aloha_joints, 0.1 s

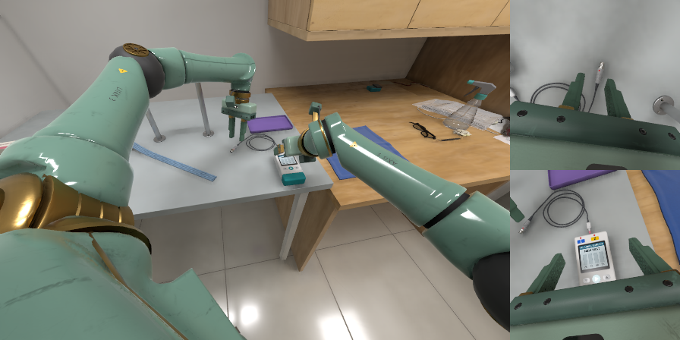R joints 99 -19 -87 56 -134 57 13, 599 273 80, 43 57 -70, 80 -60 1, 100. L joints -54 126 52 63 151 -112 54, 546 482 61, -25 -6 -97, -26 96 1, 32. Torso joints 186. Camera 197 57 421, 52 49 -70, 69 -72 0
[-0.934, 2.194, 0.915, 1.108, 2.633, -1.948, 0.949, 0.29, 1.726, -0.323, -1.522, 0.976, -2.332, 0.993, 0.229, 0.91, 0.186]

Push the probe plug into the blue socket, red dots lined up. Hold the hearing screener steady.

[-0.949, 2.193, 0.913, 1.085, 2.628, -1.945, 0.923, 0.29, 1.714, -0.352, -1.523, 0.929, -2.338, 0.975, 0.232, 0.91, 0.186]
